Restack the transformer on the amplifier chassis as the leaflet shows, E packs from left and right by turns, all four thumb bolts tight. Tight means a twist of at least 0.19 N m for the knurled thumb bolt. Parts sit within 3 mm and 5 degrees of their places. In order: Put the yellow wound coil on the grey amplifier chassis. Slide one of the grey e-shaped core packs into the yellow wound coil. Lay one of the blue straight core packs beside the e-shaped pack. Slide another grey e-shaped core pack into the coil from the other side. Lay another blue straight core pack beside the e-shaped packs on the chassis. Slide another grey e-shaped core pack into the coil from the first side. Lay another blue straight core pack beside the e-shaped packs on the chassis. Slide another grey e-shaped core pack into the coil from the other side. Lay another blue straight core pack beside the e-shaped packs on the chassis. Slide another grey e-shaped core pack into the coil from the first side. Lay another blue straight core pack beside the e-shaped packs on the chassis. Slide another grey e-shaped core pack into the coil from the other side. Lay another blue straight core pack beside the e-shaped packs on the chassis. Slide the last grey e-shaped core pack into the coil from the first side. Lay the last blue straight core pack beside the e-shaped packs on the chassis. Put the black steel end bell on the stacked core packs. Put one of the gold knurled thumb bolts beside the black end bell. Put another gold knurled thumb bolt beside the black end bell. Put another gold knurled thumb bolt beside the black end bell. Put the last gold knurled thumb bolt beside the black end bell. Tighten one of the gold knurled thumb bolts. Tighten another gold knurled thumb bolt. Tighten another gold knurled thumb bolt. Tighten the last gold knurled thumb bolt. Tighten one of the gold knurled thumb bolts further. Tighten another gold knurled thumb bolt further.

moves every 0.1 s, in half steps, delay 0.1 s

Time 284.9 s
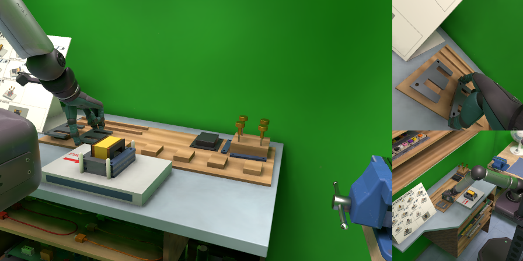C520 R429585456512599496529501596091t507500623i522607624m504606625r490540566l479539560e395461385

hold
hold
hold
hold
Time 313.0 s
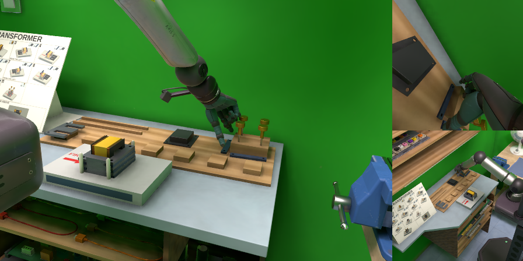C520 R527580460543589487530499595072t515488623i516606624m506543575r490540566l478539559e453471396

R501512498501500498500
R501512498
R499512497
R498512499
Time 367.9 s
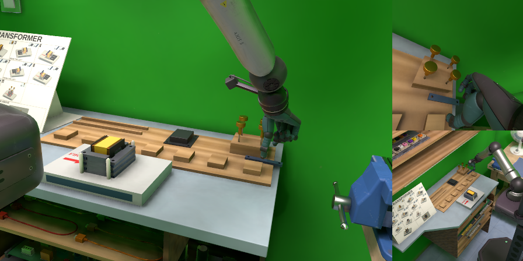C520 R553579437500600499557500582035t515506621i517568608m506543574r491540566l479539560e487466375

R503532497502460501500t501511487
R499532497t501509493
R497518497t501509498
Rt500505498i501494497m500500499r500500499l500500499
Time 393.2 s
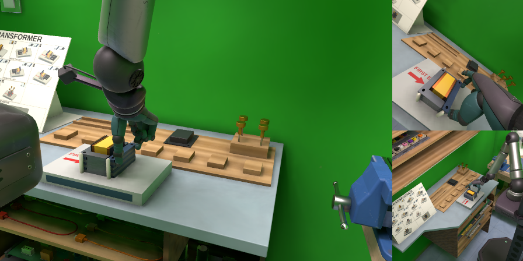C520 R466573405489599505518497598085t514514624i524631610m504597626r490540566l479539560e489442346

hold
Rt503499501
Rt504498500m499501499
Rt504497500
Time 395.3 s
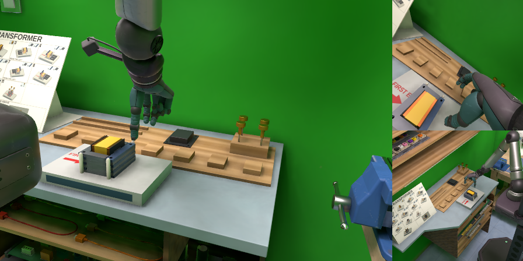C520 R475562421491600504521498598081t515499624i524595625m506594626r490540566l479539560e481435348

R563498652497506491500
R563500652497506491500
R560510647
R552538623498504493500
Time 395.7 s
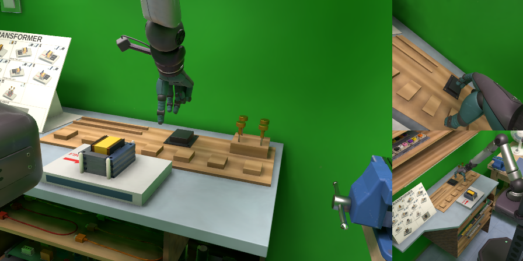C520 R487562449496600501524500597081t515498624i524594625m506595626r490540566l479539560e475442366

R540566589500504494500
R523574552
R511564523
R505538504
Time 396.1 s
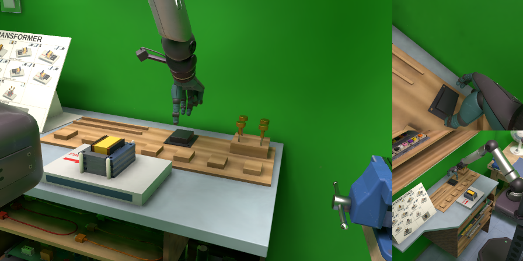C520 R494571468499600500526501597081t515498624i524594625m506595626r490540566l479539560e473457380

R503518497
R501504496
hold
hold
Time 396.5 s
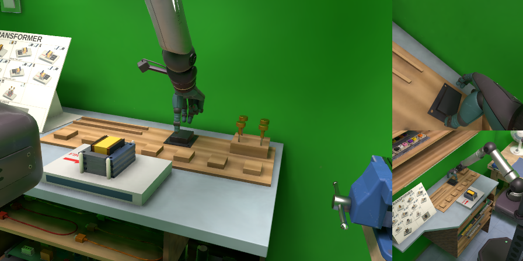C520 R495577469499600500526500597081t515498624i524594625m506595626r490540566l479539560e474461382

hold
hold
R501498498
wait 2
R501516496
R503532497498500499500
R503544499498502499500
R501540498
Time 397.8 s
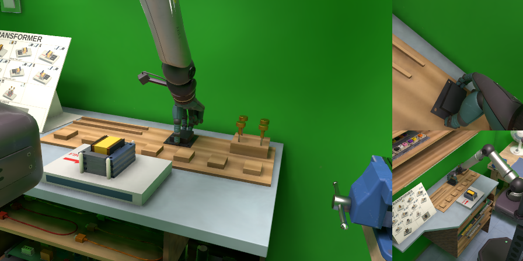C520 R495584468500600500527500596081t515498624i524594625m506595626r490540566l479539560e474466385

hold
Rt500506500i500493500m500495500
Rt500512500i500487500m500488500
Rt500512500i500488500
Rt500504500i500499500m500495500
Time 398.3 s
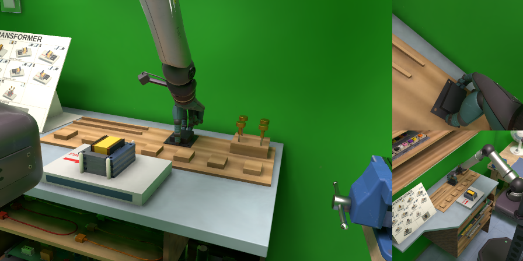C520 R495585468500600500527500596066t515506624i524586625m506587626r490540566l479539560e474466385

Rt500503500i500498500
Rt500512500i500494500m500496499r500500498l500501498
Rt501520499i499490500m500492498r500500497l501500497
Rt501522498i499489499m500490498l501500497
Rt501522498i499488499m500489498r500500497l501500497
Rr500500497
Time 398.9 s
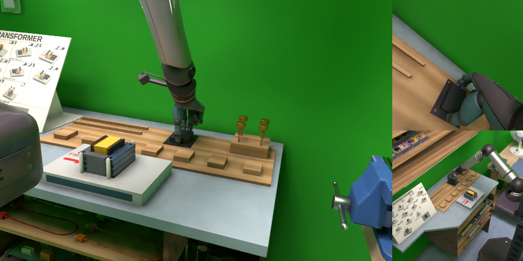C520 R495585468500600500527500596063t515507624i524585625m506585625r490540563l479539557e474466385

Rl500500498
Rr500500497l500500498
hold
Rr500501497l500501498
R501494498
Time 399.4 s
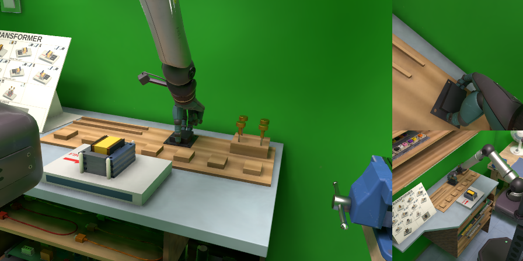C520 R495585468500600500527501596063t515507624i524585625m507585625r490540559l479539554e474466385

R501476498
R499452497t502522498r500501499l500501499
R494418492
R484394478
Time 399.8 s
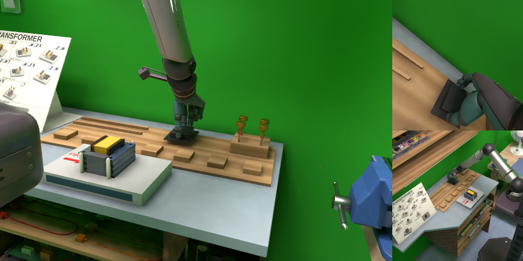C520 R495580468500600500527500596063t515507624i524585625m507585625r490541557l479541552e474464384

R466384451r499501499l500501499
R447394419500502500500
R429426392
R417458375
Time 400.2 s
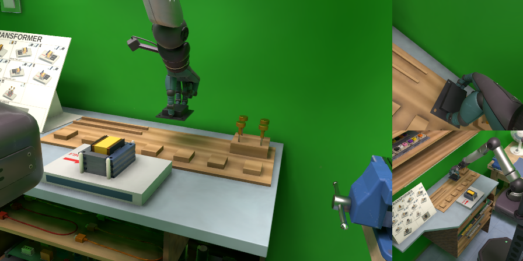C520 R489561459500600500528500596063t515507624i524585625m507585625r490542556l478542551e468446376

R412484365497502501500
R409494362
R409498362498504499500
R411500364
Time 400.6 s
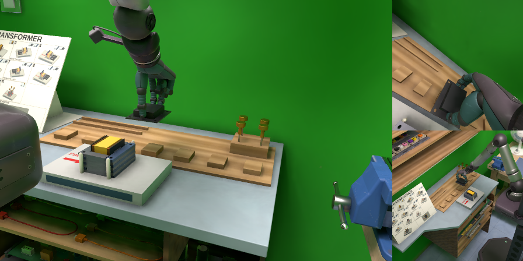C520 R473557435500600500529500596063t515507624i524585625m507585625r490542556l478542551e458432364

R417504375
R429510390499502502500
R452522423e492496497
R475532456e508512520
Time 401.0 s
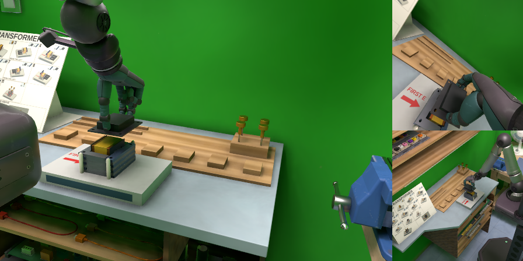C520 R459558414500600500531500595063t515507624i524585625m507585625r490542556l478542551e448425357

R491526482e511514523
R497514495e506510513
Re501502503
hold
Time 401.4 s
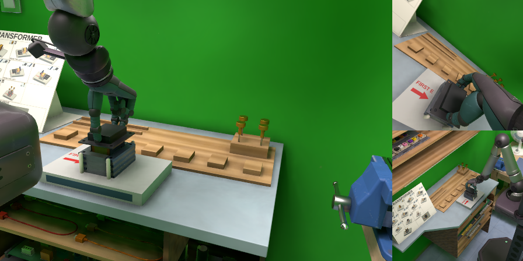C520 R457563411500600500531501595063t515507624i524585625m507585625r490542556l478542551e449426360

hold
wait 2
R501502498
R501506498
R502510501
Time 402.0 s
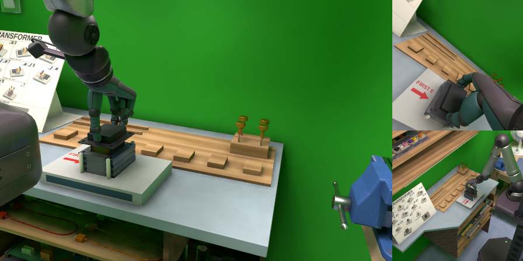C520 R457563411500600499531501595063t515507624i524585625m507585625r490542556l478542551e450426360

R502510501
R501512498
R501512498
R501510498
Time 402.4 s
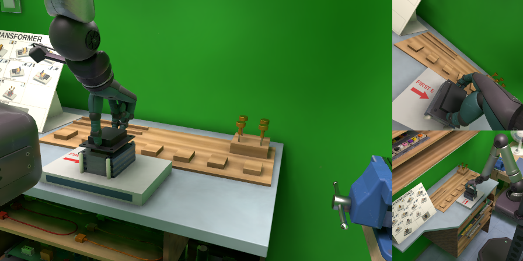C520 R457565411500600499531501595063t515507624i524585625m507585625r490542556l478542551e451428363

R501508498
R501508496
R501508496
R501506498
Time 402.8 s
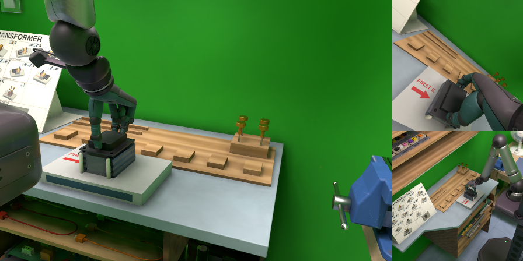C520 R457567411500600499531501595063t515507624i524585625m507585625r490542556l478542551e452430365

R499506497
R499504497
R501504498
hold
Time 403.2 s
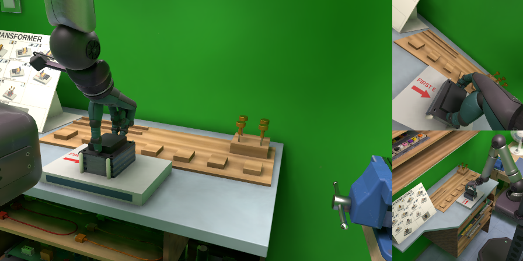C520 R457569411500600499531501595063t515507624i524585625m507585625r490542556l478542551e452431366

hold
R501498498
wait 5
Rt501515499i500492500m499493499r500501500
Rt500504500i500498500m500498500r500501500
Rt500499500i500501500m500501500r500499500
Rt500497500i500503500m500504500r500499500
Rt500495500i500507500m500506500
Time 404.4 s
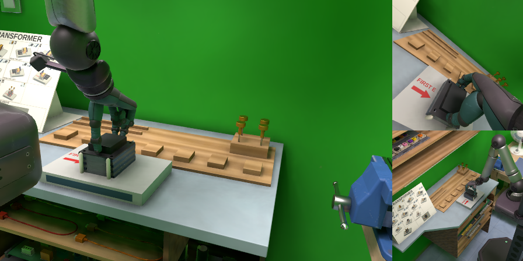C520 R457569411500600499531501595065t515505624i524586625m507586625r490543556l478542551e452431366

R501500496t500489500i500513500m500512500r500499502l500499501
Rt500492500i500510500m500509500r500499506l501498505
Ri500505500l500498504
Rl501498504
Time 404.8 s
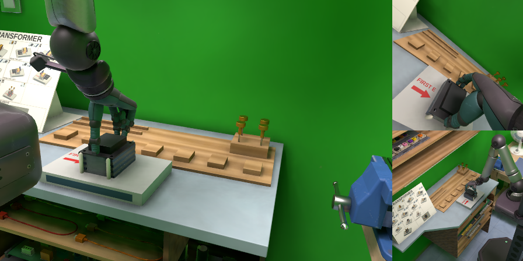C520 R457569411500600499531501595086t515496624i524598625m507597625r490541558l478541552e452431366

Rt500501500r500500502l501498503
Rr500500502l501499503
Rr500500502
Rr500500502
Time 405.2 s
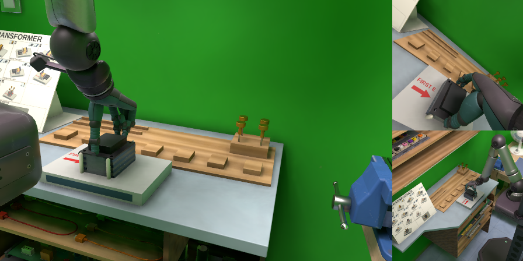C520 R457569411500600499531501595087t515496624i524598625m506598625r490541564l479538558e452431366

Rr500500502l500501501
R501490498t500507500i500492500m500493500l500501501
R501456498t500512500i500487500m500488500
R509424503t499511500i500488500m500488500
R549422525t499511500i500488500m500488500
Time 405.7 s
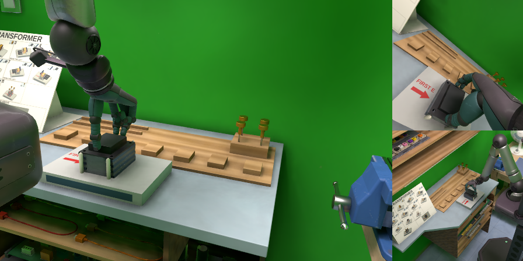C520 R457565411500600499531501595069t516505625i524588625m506589625r490541566l479539559e451429364

R593446548t500511500i500488500m500488500
R631474567t500510500i500489500m500488500
R648490575500498500500t500509500i500495500m500495500
R653496577t500502500i500497500m500496500
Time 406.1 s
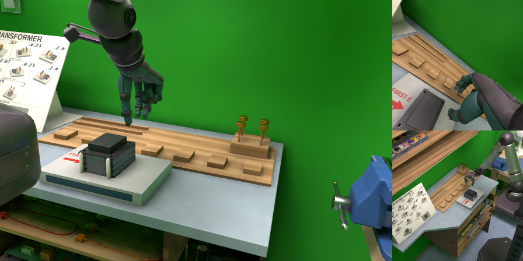C520 R473556420500600499531501595043t515517625i524575625m506575625r490541566l479539559e456425354

R653498577t500503500
R652498574i499497500m500497500
R650498576t501509498i499494499m500495499r500500498l500500498
R650498576503498499500t500501500i499500500m500501500r500500501l500500501
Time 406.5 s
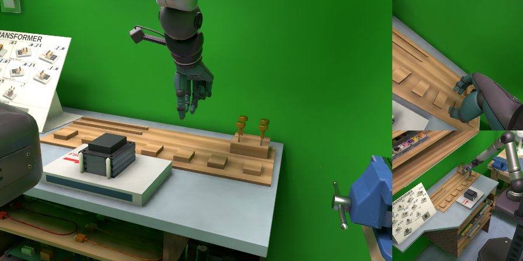C520 R501556435500600499530501596036t515520625i524572625m506572625r490541566l479539559e476434354

R647498577i500502500m500502500l500500501
R638502572r500500501
R619508561
R581522542
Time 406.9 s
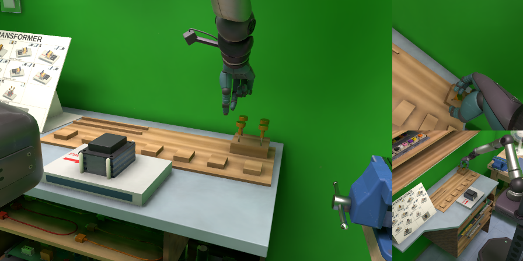C520 R526556448500600499528501596036t515521625i523573625m506573625r490541566l478539560e493450355

R544530521
R514524509
hold
hold
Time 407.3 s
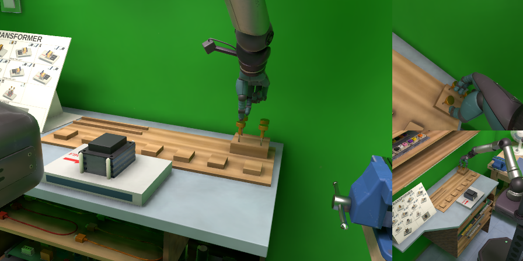C520 R535561452500600500529500596037t515521625i523573625m506573625r490541566l478539560e498461357

hold
R499498497
hold
R498508499500498500500
R496522501
R496532501
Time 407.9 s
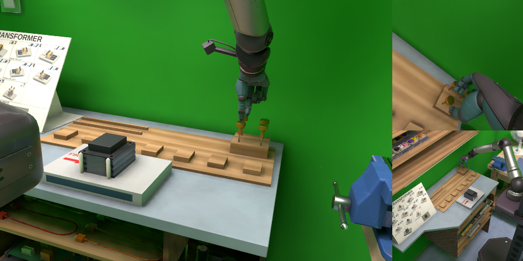C520 R535561452500600500528500596037t515521625i523573625m506573625r490541566l478539560e498461358

R496532499
R497522497
R497512497
hold
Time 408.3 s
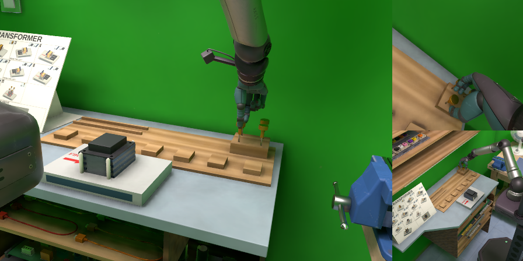C520 R534567453500600500528500596037t515521625i523573625m506573625r490541566l478539560e500465359

hold
hold
hold
hold
R498498499
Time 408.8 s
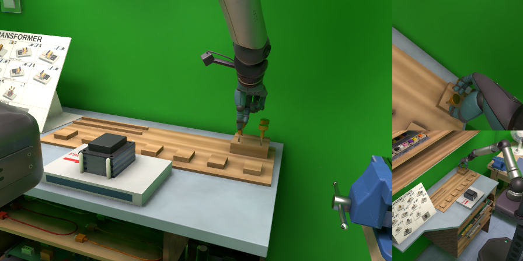C520 R534567453500600500528500596037t515521625i523573625m506573625r490541566l478539560e500465359

hold
hold
Rt500503500i500499500m500499500
Rt500513500i500489500m500488500
hold
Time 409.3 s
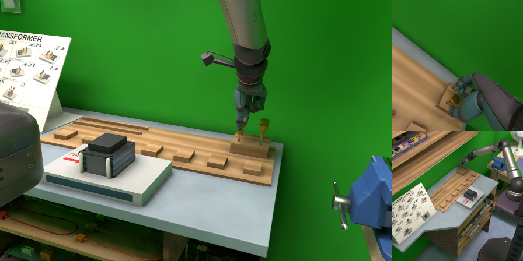C520 R534567453500600500528500596035t515523625i523572625m506572625r490541566l478539560e500465359

Rt500506500i500489500m500489500
Ri500499500m500499500
Rt501511497i500497499m500497498r500500499l501500499
Rt502521493i499494497m499494496r500500497l501500497
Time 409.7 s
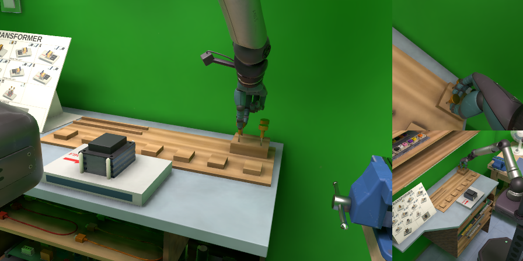C520 R534567453500600500528500596020t515528625i524563626m507563626r490541566l478539560e500465359

Rt502525491i498490496m499490495
Ri498489496m499489495r500500497l501500497
Ri498488496r500500497l501500497
hold
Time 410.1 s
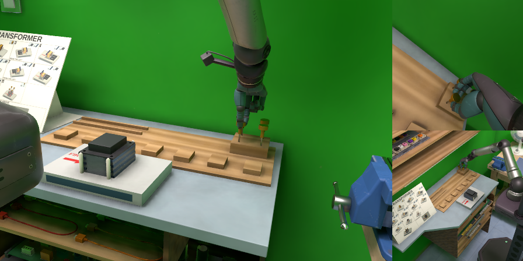C520 R534568453500600500528500596017t515532624i523564625m506564625r490540563l479539556e500465359

Rm500489496r500500497l500500498
Rr500500497l500500498
hold
Rr500501497l500501498
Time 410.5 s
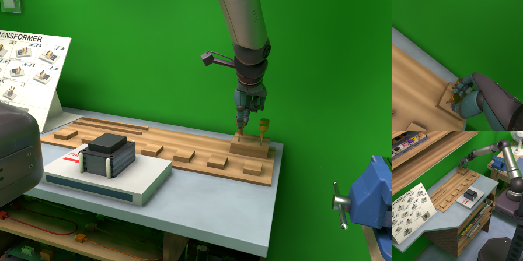C520 R534568453500600500528500596017t515532624i523564625m506563625r490540559l479539553e500465359

R498484499
R496466499
R489440494500494500500
R477420486500484500500r499501499l500501499
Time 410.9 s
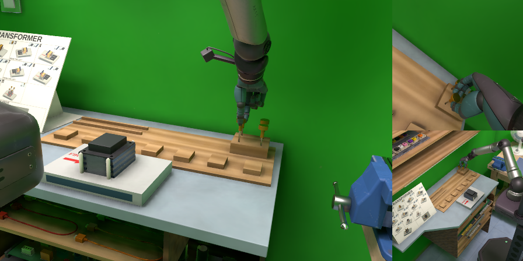C520 R534564453500600500528500596017t515532624i523564625m506563625r490541557l479540552e499464359

R448424468500458500500
R407450445499428502500
R376472429499404502500
R362480422501392503500
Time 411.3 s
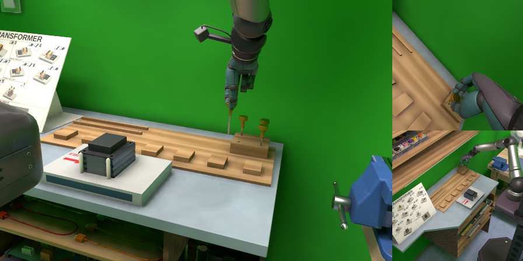C520 R523553446500600499499501600017t515532624i523564625m506563625r490542556l478541551e501458348

R357482422503386503500
R354484426501384503500
R353484434501382503500
R355484443499380504500
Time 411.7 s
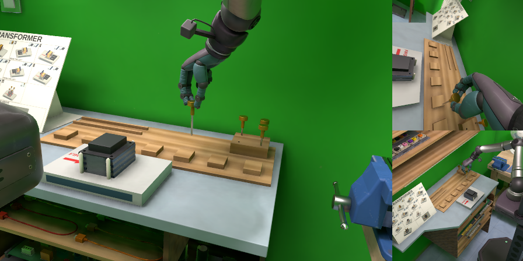C520 R498550433500600500435500576017t515532624i523564625m506563625r490542556l478541551e508462335

R357484454499378504500
R360484465499378504500
R363484475499380504500
R367484483497380503500
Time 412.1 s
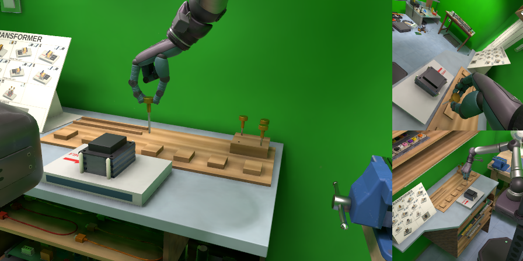C520 R473547426499600500401499512017t515532624i523564625m506563625r490542556l478541551e509467341

R374486487497386501500
R386488489497396501500
R410500491497420501500e454520586
R443516494497448501500e469526561
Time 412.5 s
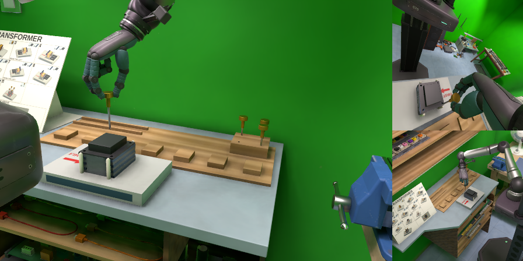C520 R452545424499600498415498447017t515532624i523564625m506563625r490542556l478541551e501470360

R472522495500472500500
hold
R497504497
hold
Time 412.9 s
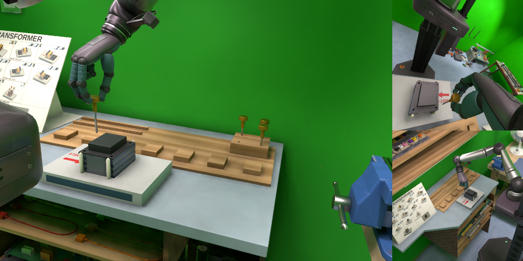C520 R446548423499600498426498433017t515532624i523564625m506563625r490542556l478541551e497473368

Rt501521492r500501500l500501500
hold
hold
hold
hold
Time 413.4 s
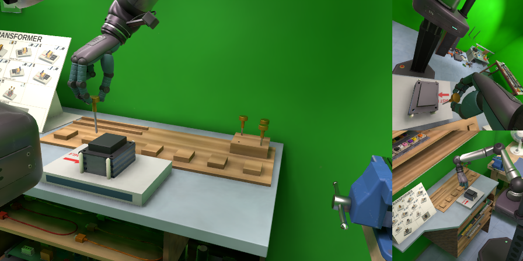C520 R446548423499600498426498433017t515532624i523564625m506563625r490543556l478542551e497473368

R501500496
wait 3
R513500498499500502500
R526500498499500504500
R532504498
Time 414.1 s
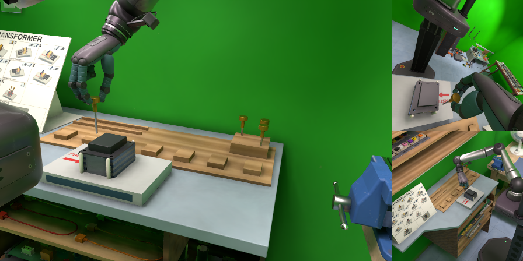C520 R447548423499600498426498433017t515532624i523564625m506563625r490543556l478542551e497473368

R528506499501500504500
hold
R507502498
hold
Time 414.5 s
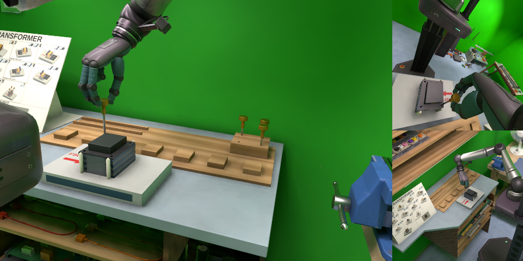C520 R452549423496600497426496433017t515532624i523564625m506563625r490543556l478542551e499475366

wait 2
R499500497
R499504497
R499506497
R501506498
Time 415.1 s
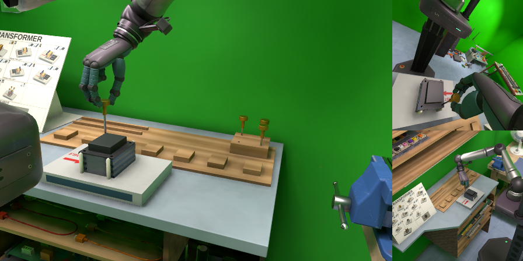C520 R452550423496600497426496433017t515532624i523564625m506563625r490543556l478542551e499475366

R501506498
R501508498
R499510497
R498512499
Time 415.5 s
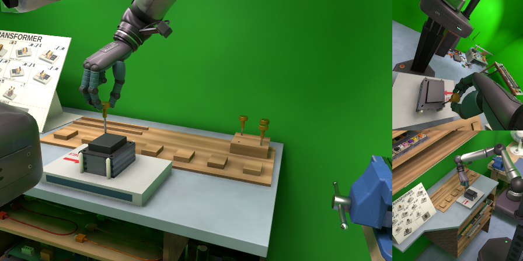C520 R452551423496600497426495433017t515532624i523564625m506563625r490543556l478542551e499476366

R498512499
R501512498
R501512498
R501512498
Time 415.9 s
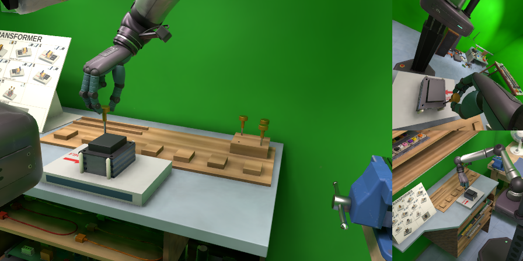C520 R452554423496600497426496433017t515532624i523564625m506563625r490543556l478542551e499477367

R499512497
R499512497
R499512497
R499512497
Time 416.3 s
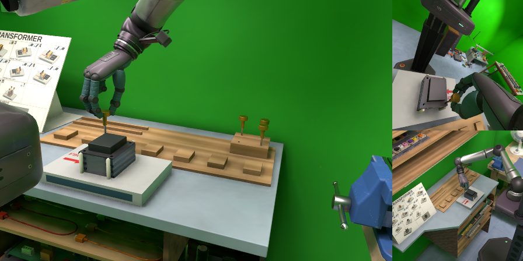C520 R452556423496600497426496433017t515532624i523564625m506563625r490543556l478542551e499478367

R501512498
R501512498
R501512498
R499512497
